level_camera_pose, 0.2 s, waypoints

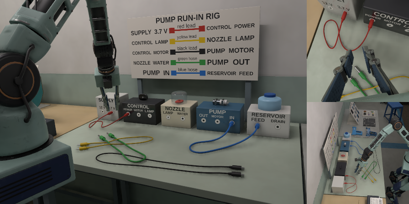R -198 297 1143, -4 91 42, 99 -2 12, 27. Base. Camera 416, -2 25 97, 100 6 0
R451574536496591542599498512027 B500500500

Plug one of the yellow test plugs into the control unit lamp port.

R447573528483591538591500541027
